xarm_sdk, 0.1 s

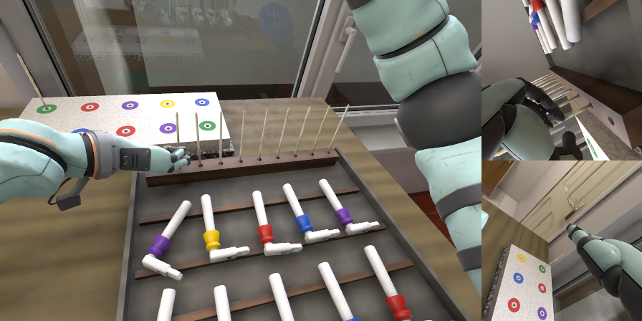R 626 -10 295, 10 22 -97, 39 89 24, 25, tips 46 87 63, 22 121 81, 3 129 86. L 613 4 78, 81 -34 -48, 39 92 0, 7, tips 15 -25 91, 15 -53 91, 6 -37 62. Base. Head -14 23. Camera 288 -22 375, 67 -23 -71, -23 -97 10
right.set_servo_cartesian([625.6, -10.0, 295.2, 166.1, 0.1, 156.2])
right.set_gripper_position(264)
right.move_thumb(46.4, 87.2, 62.5)
right.move_index(22.1, 121.0, 81.2)
right.move_middle(3.2, 128.5, 86.1)
left.set_servo_cartesian([612.6, 3.9, 77.9, 179.9, 61.5, 157.3])
left.set_gripper_position(76)
left.move_thumb(14.9, -25.2, 90.9)
left.move_index(15.2, -53.2, 91.4)
left.move_middle(5.6, -36.8, 61.8)
base.move(0.0, 0.0, 0.0)
head.move(-14.2, 23.0)

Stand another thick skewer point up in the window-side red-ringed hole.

right.set_servo_cartesian([625.9, -10.0, 295.0, 166.1, 0.1, 156.2])
right.set_gripper_position(262)
right.move_thumb(46.9, 87.0, 62.7)
right.move_index(22.0, 120.7, 81.8)
right.move_middle(3.2, 128.1, 86.7)
left.set_servo_cartesian([609.3, -8.2, 77.9, 179.9, 61.5, 157.2])
left.set_gripper_position(82)
left.move_thumb(14.9, -25.0, 90.9)
left.move_index(14.7, -52.8, 91.6)
left.move_middle(5.6, -36.8, 61.9)
head.move(-14.1, 23.0)
